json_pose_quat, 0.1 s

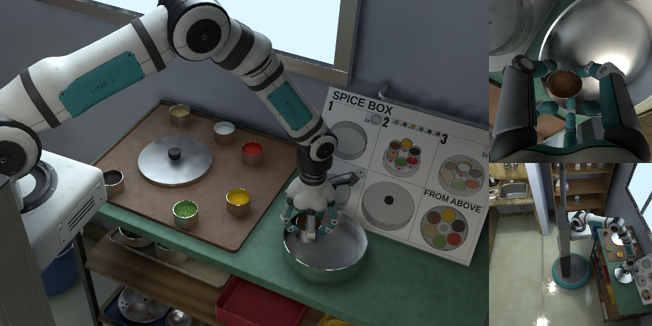R 495 -389 45, 0 0 -100, -97 24 0, 53, tips 0 -47 147, 32 -11 147, 16 22 108, -17 24 147, -26 -8 108. Base. Camera -487 -674 1101, 69 31 -65, 41 -91 0
{"arm": {"position": [0.495, -0.389, 0.045], "rotation": [0.000, 0.618, -0.786, 0.000], "gripper": 0.053, "thumb": [0.000, -0.047, 0.147], "index": [0.032, -0.011, 0.147], "middle": [0.016, 0.022, 0.108], "ring": [-0.017, 0.024, 0.147], "little": [-0.026, -0.008, 0.108]}, "base": [0.000, 0.000, 0.000]}

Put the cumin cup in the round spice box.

{"arm": {"position": [0.496, -0.389, 0.056], "rotation": [0.000, 0.618, -0.786, 0.001], "gripper": 0.057, "index": [0.032, -0.010, 0.147], "ring": [-0.023, 0.030, 0.147]}}
